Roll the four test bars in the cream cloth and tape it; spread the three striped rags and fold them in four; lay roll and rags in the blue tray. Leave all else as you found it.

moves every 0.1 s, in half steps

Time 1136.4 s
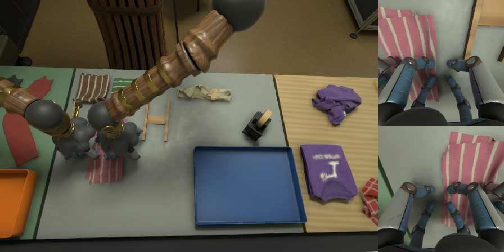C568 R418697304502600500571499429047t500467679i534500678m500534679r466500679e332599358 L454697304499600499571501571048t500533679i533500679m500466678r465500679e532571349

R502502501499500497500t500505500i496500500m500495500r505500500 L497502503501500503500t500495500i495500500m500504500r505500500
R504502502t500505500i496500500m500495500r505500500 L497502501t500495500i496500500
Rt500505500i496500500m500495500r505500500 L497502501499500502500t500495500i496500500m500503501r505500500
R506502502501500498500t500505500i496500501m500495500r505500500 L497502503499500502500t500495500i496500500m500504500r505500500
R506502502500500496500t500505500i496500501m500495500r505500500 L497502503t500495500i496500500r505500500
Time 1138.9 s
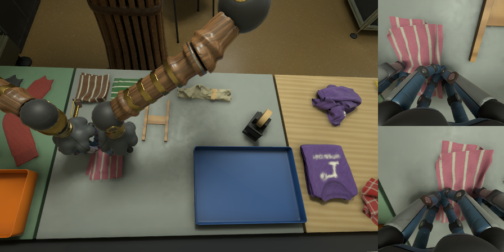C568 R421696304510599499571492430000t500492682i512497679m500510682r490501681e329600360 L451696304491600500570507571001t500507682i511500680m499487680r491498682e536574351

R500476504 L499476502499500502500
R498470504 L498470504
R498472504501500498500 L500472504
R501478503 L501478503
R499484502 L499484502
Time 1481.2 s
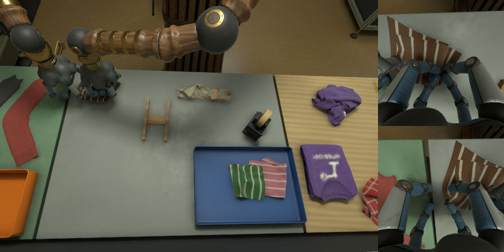C568 R391696367503600501571499429060t500458679i538500679m500538678r459500679e356560440 L425697367497600500571502571036t500530676i525500674m500475674r477501674e527595354

R499498502500500506500t500508497i487500495m500487495r513500495 L506498502500500494500i526499510m500473510
R499498502500500504500t500502500i500500501m500501500r501500500 L506498502i507500502m500491502
R499498502501500503500i503500501r499500501 L505500504499500497500
Rm500507503 L504500502i499501500
R501490503r498500501 L502492501i499501500
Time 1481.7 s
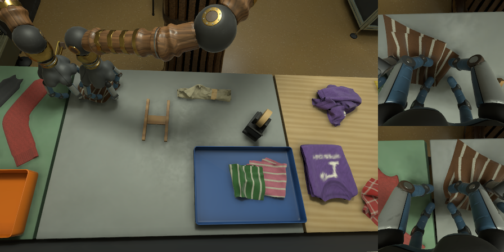C568 R390696367500600501571501429057t500461679i538500679m500538679r462500679e356560439 L426696367499600500571500571060t500539679i540499679m501460679r462500679e526595354

R502480501 L502482501m499499500
R502474501499500497500e499476497 L502474501m499501500
R503472499e499476497 L503472499m500502500
R501470492 L503470493501500503500
R502472484501500498500 L502472484
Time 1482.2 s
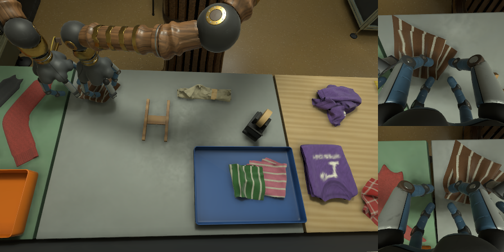C568 R390690366501600501571500429058t500461679i539500679m500539679r462500679e356554439 L426690366499600500571501571059t500539679i539500679m500460679r462500679e527592352

R500474478 L502474479
R500480480 L501478481
R502488490 L502486490
R503494497 Lm500501500
hold
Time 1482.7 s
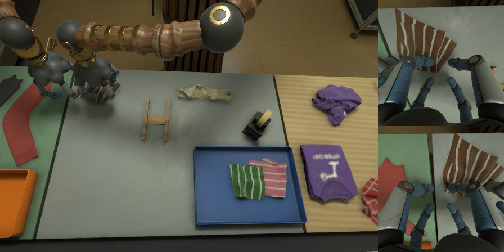C568 R390686362502600501571500429058t500461679i539500679m500539679r461500679e356551437 L426686362498600501571501571058t500539679i539500679m500461679r462500679e528590350

hold
R504500506500506500500t500497500i503500500m500503500r497500500 L508496497499504502500
R504502510499510502500t500491500i508500500m500508500r491500500 L512494492500510504500
R504504510499512502500t500489500i511500500m500511500r488500500 L515494491500512504500
R504504510501512503500i509500500m500509500r491500500 L515494491500512504500e514494488
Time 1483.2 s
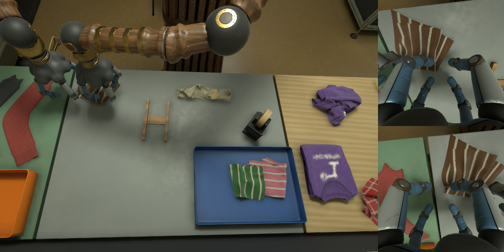C568 R390687363501600501565500424076t500452679i547500679m500547679r452500679e356553438 L428685360496600501575503566058t500539679i539500679m500461679r462500679e532590348

R504504510501510503500 L515494491500512504500
R504502510501510503500 L515494489500510504500
R504502510501512503500 L514494493500510504500
R504504510499512502500 L512494492500510504500
R503510508 L508496497
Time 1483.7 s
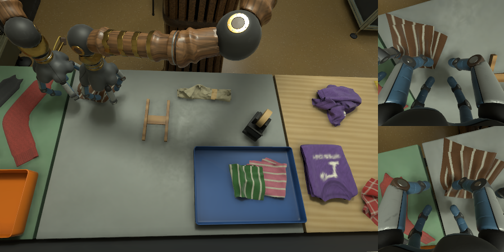C568 R391689366499600501557502418081t500450679i551500679m500551679r450500679e356555440 L431684357492600502581506558058t500539679i539500679m500461679r462500679e538590344

R503516503
R502518501 L504498502500500500500
R502518501
R504518502
R503518503 L501498503
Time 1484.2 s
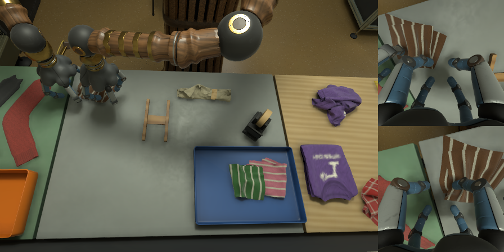C568 R391694366499600501558502418081t500450679i551500679m500551679r450500679e356560440 L431684357492600502581506558058t500539679i539500679m500461679r462500679e538590344

R501516503
R502516501
R502510501
Re500500489
hold
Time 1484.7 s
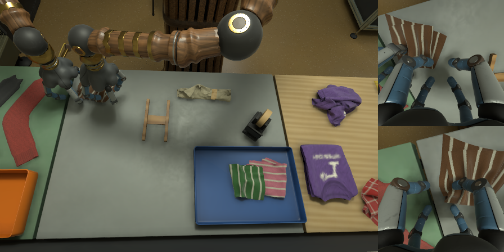C568 R391697366500600502557502418081t500450679i550500678m500551679r450500679e356562439 L431684357492600502581506558058t500539679i539500679m500461679r462500679e538590344

hold
R501502503501500503500t500503500i499501501m500497500r503500500
Rt500508500i493501501m500491500r508500500
R503502503502500501500t500512500i490500501m500487500r512500500
R507502505t500512500i489500501m500487500r512500500
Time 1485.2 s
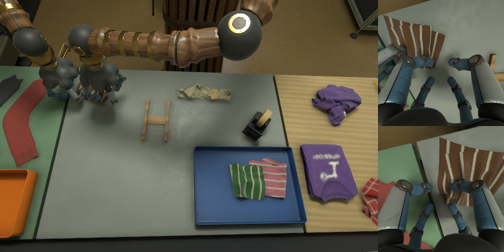C568 R391697366500600504557503418062t500460679i543500678m500541679r458500679e356561437 L431684357492600502581506558058t500539679i539500679m500461679r462500679e538590344

R507502505t500512500i489500501m500487500r512500500
R506502507t500511500i489500500m500489500r512500500
R506502507t500505500i490500500m500494499r505500500
R508502506t500504500i496500501m500495500r505500500
R508502506t500501500i500500501m500499500r501500500
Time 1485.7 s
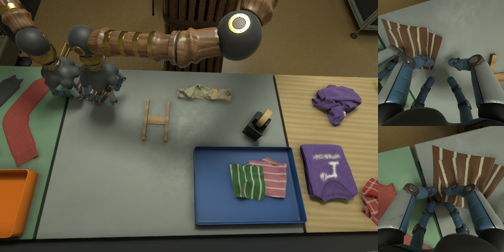C568 R393697367500600504557503418038t500471679i528499678m500529679r470500679e356562437 L431684357492600502581506558058t500539679i539500679m500461679r462500679e538590344

R508500506t500507497i494501497m500490496r511500496
R508500508t500513494i486501493m500481491r519500491
R508500506t500512494i486501493m500482491r518500491
R507500505t500494503i506500505m501508504r493500504
R508498506t500489505i512501507m501515507r485501507
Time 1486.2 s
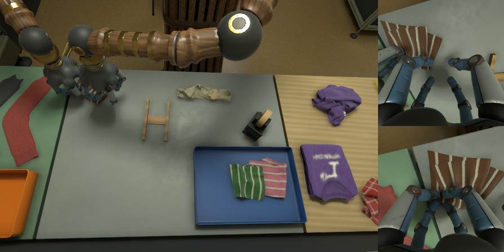C568 R394697368499600503557503418023t500478676i521499676m500520676r480500676e356562438 L431684357492600502581506558058t500539679i539500679m500461679r462500679e538590344

R508498508t500489505i513501507m501517507r485501507
R508498508t500497501i511501505m500506502r495500502
R508500506i510501504m500501500
R507502505m500498499r501500499
R505502504
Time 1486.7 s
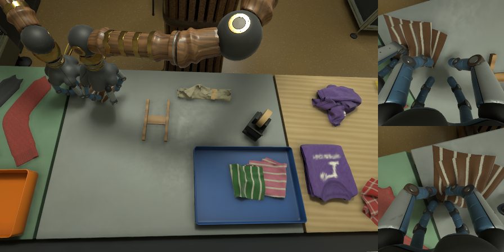C568 R396697369500600503557503418038t500472679i528500679m500529679r472500679e356562439 L431684357492600502581506558058t500539679i539500679m500461679r462500679e538590344

Ri508501503
Rm500499500
hold
Rt500503500i501500502m500497500r502500500
Rt500505500i496500500m500494500r505500500
Rt500505500i495500500
Rt500505500i495500500m500494500r505500500
Rt500505500i496500500m500494499r505500500
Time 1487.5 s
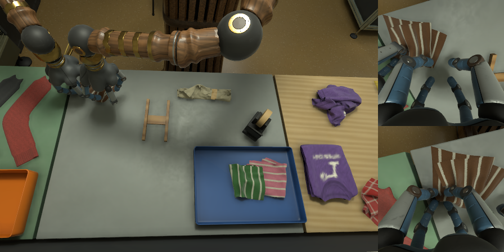C568 R396697369500600504557503418026t500477679i523500678m500523679r477500679e356562439 L431684357492600502581506558058t500539679i539500679m500461679r462500679e538590344

Rt500505500i496500501m500494500r505500500
Rt500505500i497500501m500494500r505500500
Rt500505500i497500501m500494500r505500500
Rt500505500i496501501m501493499r506500500
Rt500505500i496501501m501492499r506500500
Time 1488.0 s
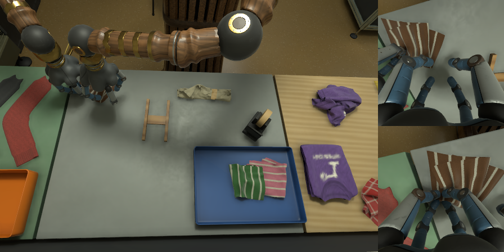C568 R396697369500600503557503418012t500485679i517499679m499517680r483500680e356562439 L431684357492600502581506558058t500539679i539500679m500461679r462500679e538590344

Rt500506499i500501500m501492498r507500499
Rt500507499m501490498r508500498
Rt500504499m501495497r509500498
Rt500506497i492501497m500488494r510500495
Rt500516490i478501488m500474484r524500485
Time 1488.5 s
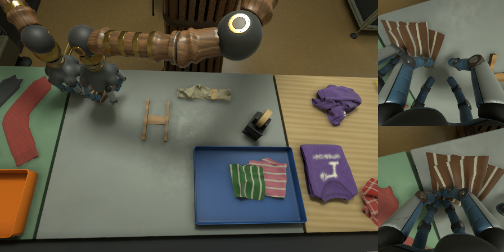C568 R396696369500600503557503418007t500488680i518499679m500515681r486500681e356562439 L431684357492600502581506558058t500539679i539500679m500461679r462500679e538590344

Rt500524484i466501479m500463475r535500475
Rt500526482i464501475m500460470r538499471
R505504504
R506504507i469503478
R508504508
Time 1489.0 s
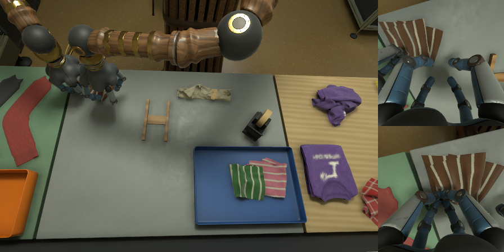C568 R396696369499600503557503418005t500489679i511497677m499514681r487501680e356562439 L431684357492600502581506558058t500539679i539500679m500461679r462500679e538590344

R508504508
R510504508501500498500
R510504506
R510502506
R510502506
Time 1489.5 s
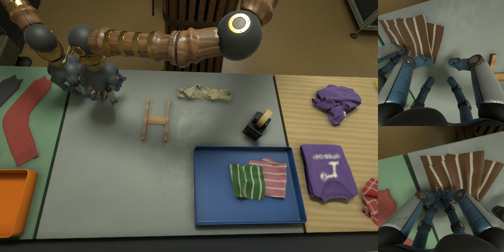C568 R398696370500600503558502418005t500489679i512497677m499514681r488501680e357563439 L431684357492600502581506558058t500539679i539500679m500461679r462500679e538590344

R508504508501500498500
R508504508
hold
hold
hold
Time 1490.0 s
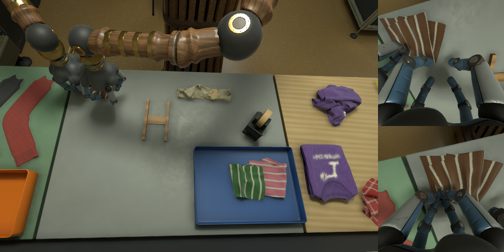C568 R399696371501600503558502418005t500489679i512497677m499514681r488501680e357563440 L431684357492600502581506558058t500539679i539500679m500461679r462500679e538590344

R501502503498500490500 L500500506
R500500504496500483500 L497502512501498498500
R498498506496498479500 L496502516499496497500
R497496503496498479500r537499473 L495504517499494497500
R497494501496498479500i469503477 L495506517500492496500
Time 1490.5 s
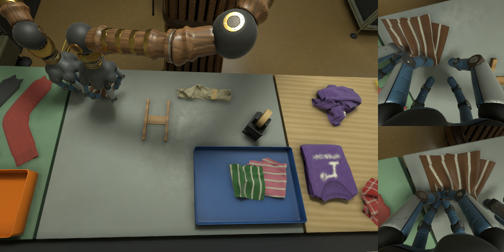C568 R399696371517599500558490419005t500489679i512497677m499514681r488501680e357561446 L430685360494600501579504561058t500539679i539500679m500461679r462500679e536590346

R497494501494498478500 L495508517499492493500
R497494503494498478500 L496510514499492493500
R497496503495498481500 L495512511498492495500
R499496502 L498514504498494495500
R502496501500500496500 L499516502500498494500
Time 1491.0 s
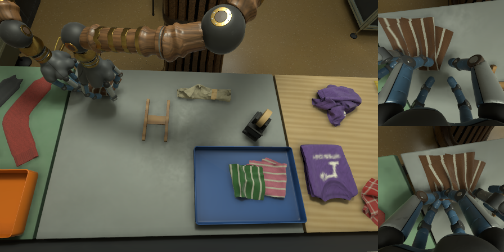C568 R399695371531595497557479420005t500489679i512497677m499514681r488501680e358563452 L429689363500600500575500566058t500539679i539500679m500461679r462500679e530591350

L500516500500500494500e475500518
L499514502
L499508502499500497500
hold
hold
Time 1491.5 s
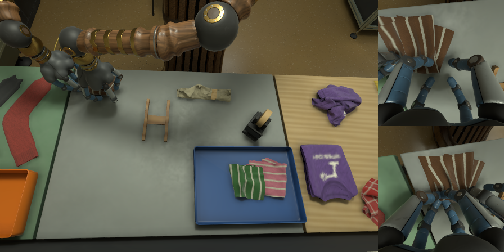C568 R399695371532595497557479420005t500489679i512497677m499514681r488501680e358563453 L428692362503600501575497566058t500539679i539500679m500461679r462500679e526592353

hold
L501504503
L500510504
L500512504
L501512503
L503512503
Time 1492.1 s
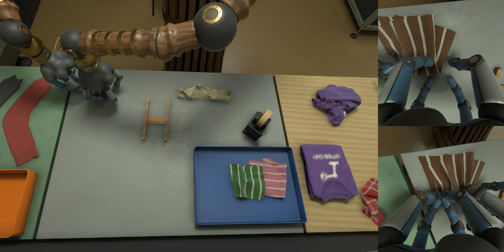C568 R399695371532595497557479420005t500489679i512497677m499514681r488501680e358563453 L428694363503600500575497566058t500539679i539500679m500461679r462500679e525593354

L503510503
L501506503
hold
hold
L504498502500500500500
hold
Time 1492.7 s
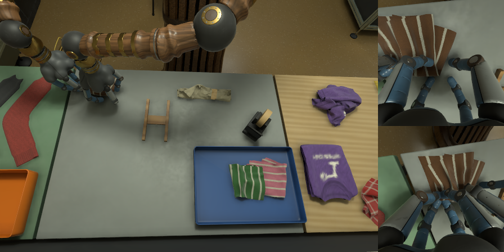C568 R399695371532595497557479420005t500489679i512497677m499514681r488501680e358563453 L428696363503600501575497566058t500539679i539500679m500461679r462500679e525594354

hold
L501500503t500495500i495500500m500506500r505500500
Lt500489500i489500500m500511500r510500500
Lt500488500i487500500m500513500r512500500
Lt500498499i496500499m500504498r503500499
Lt500491496i486500494m500515493r514500494
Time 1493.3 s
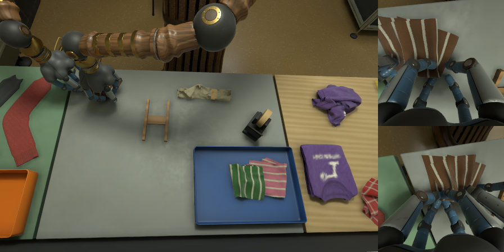C568 R399695371532595497557479420005t500489679i512497677m499514681r488501680e358563453 L428696363503600501575497566036t500528679i528500679m500473679r472500679e525594354

Lt500496500i495500500m500504500r504500500
Lt500494498i492500497m500508497r508500497
Lt500489494i483500490m500517491r517500491
Lt500502501i502500501m500497501r497500501
Lt500497500i495500499m500504499r504500499
